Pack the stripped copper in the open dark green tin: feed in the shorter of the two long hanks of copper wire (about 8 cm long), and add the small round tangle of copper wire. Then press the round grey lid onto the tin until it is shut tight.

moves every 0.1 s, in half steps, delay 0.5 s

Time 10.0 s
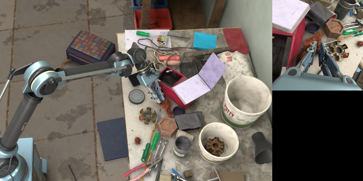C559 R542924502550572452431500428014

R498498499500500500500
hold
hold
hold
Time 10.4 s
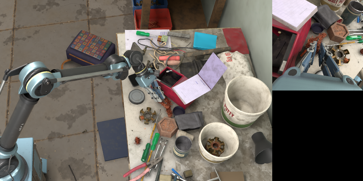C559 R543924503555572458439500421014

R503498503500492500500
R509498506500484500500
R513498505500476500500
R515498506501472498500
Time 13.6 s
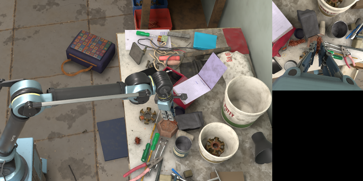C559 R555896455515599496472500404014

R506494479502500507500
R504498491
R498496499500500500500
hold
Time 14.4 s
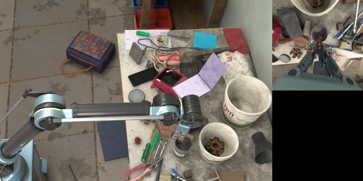C559 R561893437495600502474500404014

R534558490
R532558491
R523556492
R510546496
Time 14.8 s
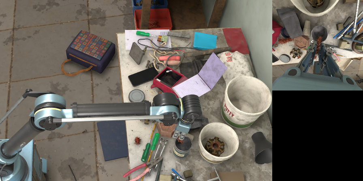C559 R562894437495600502473500404014

R503538497
R501530498500500500510
R498518499500500500507
hold
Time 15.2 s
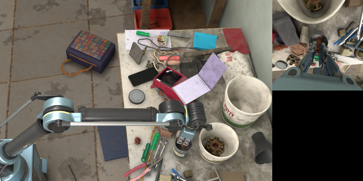C559 R569907435495600502473500404014

hold
hold
hold
R491468501
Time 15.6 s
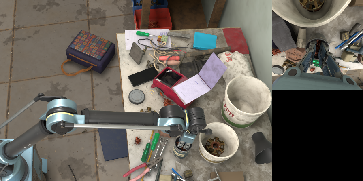C559 R569915435495600502473500404024

R480442503499500497500
R455442510498496488500
R434460515495494479500
R418480517495492470500
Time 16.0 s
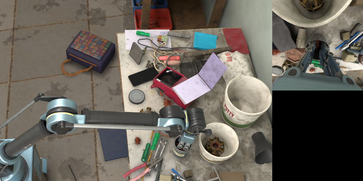C559 R569915435495600502473500404021

R411500519495490468540
R409510518494490465540
R410512520494490465540
R411512519494490465534
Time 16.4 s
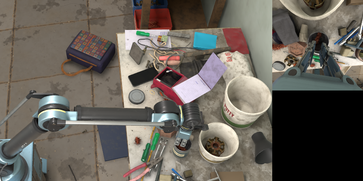C559 R561905436503600500476501403021

R411512519494492465500
R409512518494492465500
R409512518494490465500
R414512517495490468500
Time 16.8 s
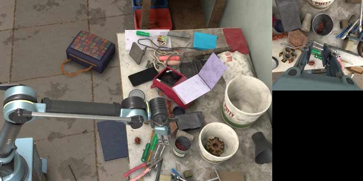C559 R542907440528596497483502401060

R422510517496492473500
R439508513496494477500
R456504508498494484500
R474502505499496491500
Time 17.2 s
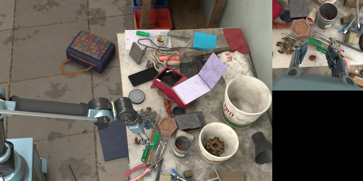C559 R523910444553585496491502400070

hold
hold
hold
hold
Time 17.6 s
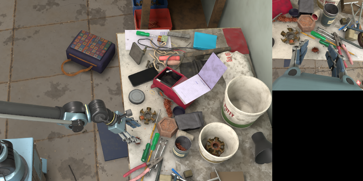C559 R510912446567574498496500400070

R513520501500500500486
R528544500
R537556499
R530552499
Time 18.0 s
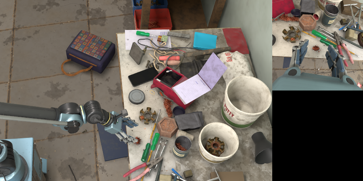C559 R509912447568573498497500400070

R522546500
R513536501
R504518500
R501504498
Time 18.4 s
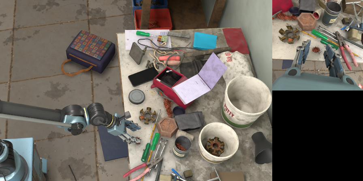C559 R514920447568573498497500400056

hold
R498496499500500500460
R497496501500500500460
R497496501500500500460
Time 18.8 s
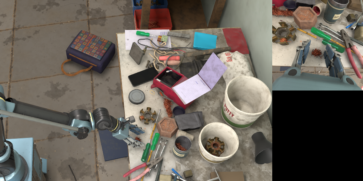C559 R518929447568573498497500400056

R498498499500500500471
R498498499
hold
hold
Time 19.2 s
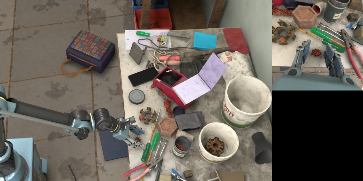C559 R518929447568573498497500400043

hold
R504464500
R512432498
R530416490500504500500
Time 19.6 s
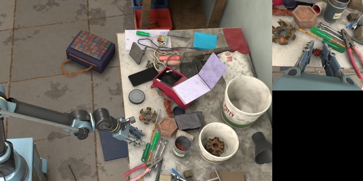C559 R518929447568573498497500400032

R554414483499506497500
R575424478499508497500
R586436474499508497500
R589446471501508498500
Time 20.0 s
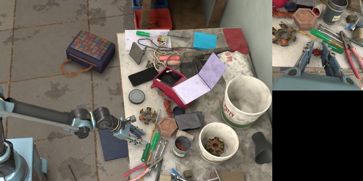C559 R519922447568574498497500400032

R580452471501508498500
R562464479499508497500
R540476486
R520486493
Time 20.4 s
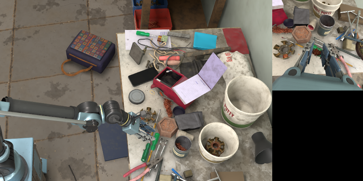C559 R534907442567574494492500400032

R508492497
hold
hold
hold
